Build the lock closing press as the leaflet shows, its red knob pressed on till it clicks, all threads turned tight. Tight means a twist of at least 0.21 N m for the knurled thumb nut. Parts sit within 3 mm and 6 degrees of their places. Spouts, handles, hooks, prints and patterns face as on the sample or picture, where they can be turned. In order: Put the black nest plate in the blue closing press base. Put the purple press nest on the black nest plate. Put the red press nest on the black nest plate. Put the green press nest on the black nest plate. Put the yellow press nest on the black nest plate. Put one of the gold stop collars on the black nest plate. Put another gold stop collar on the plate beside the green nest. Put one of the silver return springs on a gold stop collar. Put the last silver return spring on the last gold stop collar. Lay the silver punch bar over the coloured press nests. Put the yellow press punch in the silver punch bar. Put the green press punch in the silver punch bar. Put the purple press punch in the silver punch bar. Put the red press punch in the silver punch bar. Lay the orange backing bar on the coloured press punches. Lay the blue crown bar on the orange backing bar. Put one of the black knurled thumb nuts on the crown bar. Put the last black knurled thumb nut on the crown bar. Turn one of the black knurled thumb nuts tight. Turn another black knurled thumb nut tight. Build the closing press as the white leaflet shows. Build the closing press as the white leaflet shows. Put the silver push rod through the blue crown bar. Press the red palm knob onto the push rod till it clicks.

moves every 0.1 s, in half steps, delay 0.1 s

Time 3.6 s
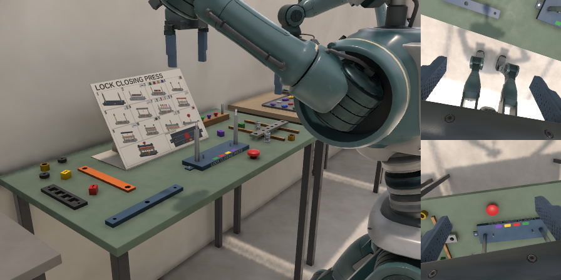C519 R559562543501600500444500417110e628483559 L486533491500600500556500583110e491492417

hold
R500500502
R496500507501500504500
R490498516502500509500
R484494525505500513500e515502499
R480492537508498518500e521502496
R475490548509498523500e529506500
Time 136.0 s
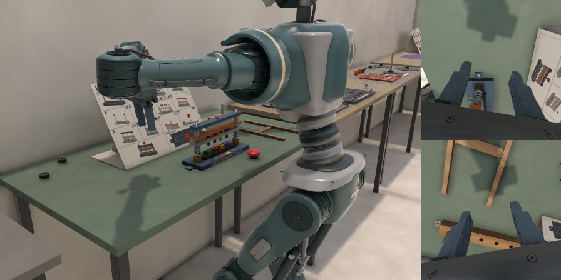C519 R535583642501600500485500401050e610526645 L451585520511599508441500581050e455531442

L419522429497510505500
L419522429497512505500
L419522431497512505500
L417522431497512505500
L417522429497512505500
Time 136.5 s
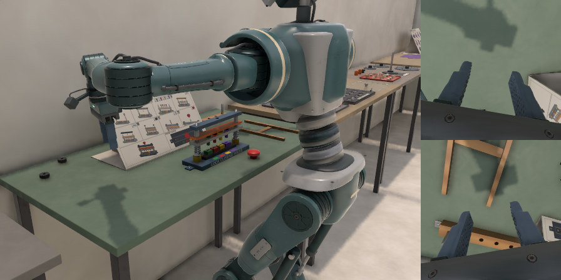C519 R535583642501600500485500401050e610526645 L428591500508600504450500587050e461534432

L417522429496510507500
L419522431496510507500
L419522431499512506500
L419522431499512506500
Re498500500 L422520434497510505500e486496515
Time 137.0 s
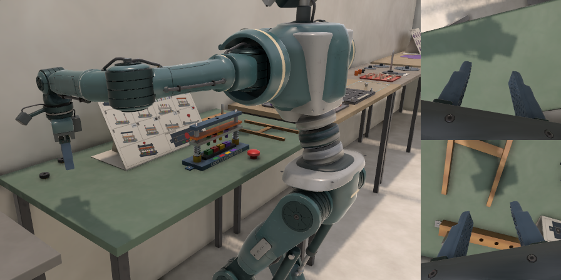C519 R535583642501600500485500401050e610526645 L405597480503600501460500592050e462535431

L437516450497508505500
L454510465499506504500
L477506483500504502500
L493502494500502502500
hold
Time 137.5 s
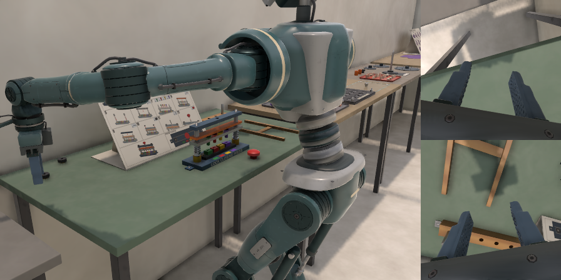C519 R535583642501600500485500401050e610526645 L393600469500600500465500594050e459535435

hold
B499501497
B496505490
B493510479
B489516468
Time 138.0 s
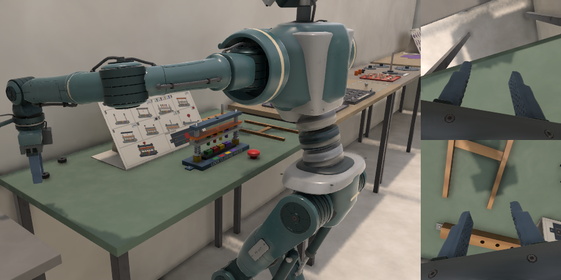C519 R537584641501600500483500401050e611526643 L392600471500600500467500595050e458535435

B486521458
B483525449
B481529441
B480532435
B478535430
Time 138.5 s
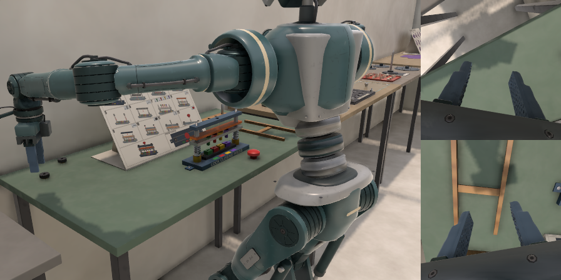C519 R559583628501600500464500407050e630526619 L384600489500600500486500599050e444535441

B477536427
B477537425
B477537425
B477537427
B478535430
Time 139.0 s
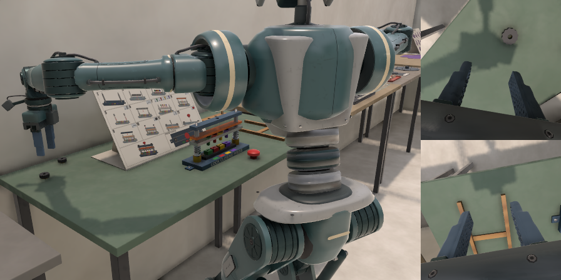C519 R586583603500600500439500420050e652526574 L379600519500600500514500599050e422535455

B480532435
B482528442
B484525449
B487521458
B490516468
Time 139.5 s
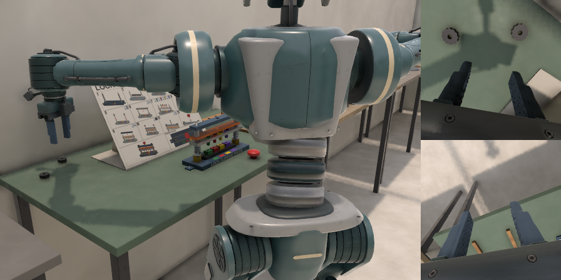C519 R601583577500600500423500436050e659526533 L380600543500600500537500593050e408535472

B493510478
B496505489
hold
hold
hold
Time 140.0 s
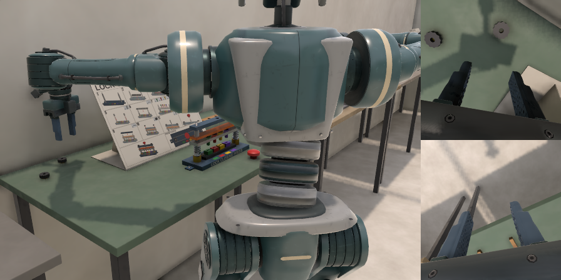C519 R604583571501600500419500441050e660526520 L382600549500600500542500591050e404535478

hold
hold
L490514506500492500500
L481530514500482500500
L473542523500476500500
L466548525500472500500
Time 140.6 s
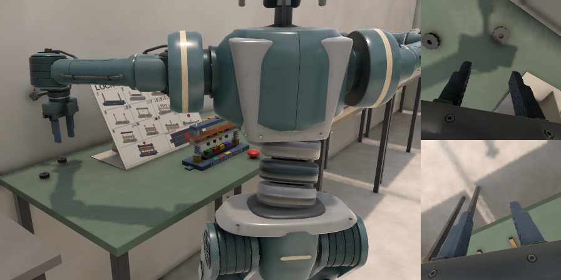C519 R604583571501600500419500441050e660526520 L380604550500600500536500593050e405536480

L471542522500474500500
L478530516500482500500
L488514508500490502500
L498504502
hold
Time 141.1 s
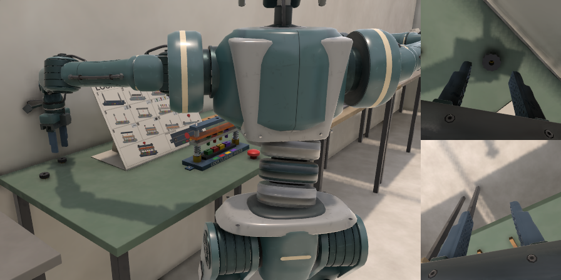C519 R604583571501600500419500441050e659526520 L373613555500600499517501599050e408540491

hold
L500518500
L500536500502502498500
L502538502
L502532502
